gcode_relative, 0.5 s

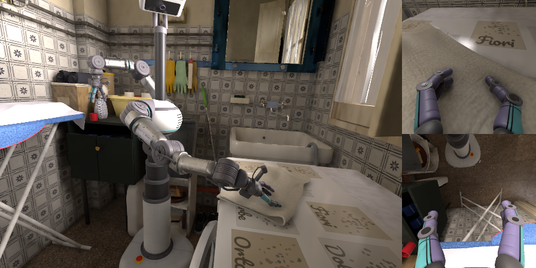R 271 53 244, 0 0 -100, 0 100 0, 83, tips 0 -50 96, 8 49 97, -8 49 97. L -501 368 19, -84 -25 -48, -21 97 -13, 44, tips 0 28 96, 8 -27 97, -8 -27 97. Camera -350 893 316, 13 -96 -23, -99 -15 5

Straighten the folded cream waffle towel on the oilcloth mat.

T2 G91 G1 X8.4 Y-37.4 Z48.5 A1.4 B-0.3 C0.2 S31.9
T2 M100 (thumb) 0.0 -8.7 0.4
T2 M100 (index) 0.0 6.3 0.0
T2 M100 (middle) 0.0 5.2 -0.2
